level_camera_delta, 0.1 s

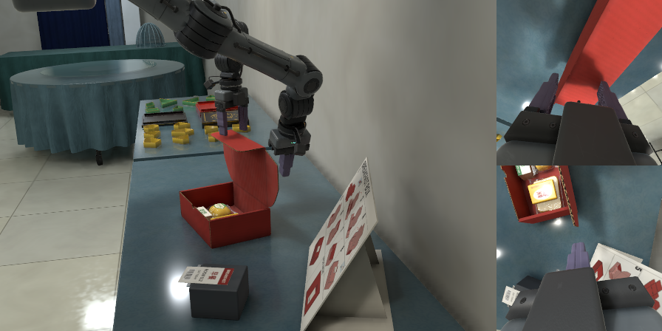R 75 468 1437, -14 93 35, 93 0 36, 0. L -64 415 1703, 0 100 0, -75 0 -66, 69. Base. Camera 1479, -1 30 95, 100 4 0

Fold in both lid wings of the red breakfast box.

R500500500500500500501 L486475526496505498460 B500500500
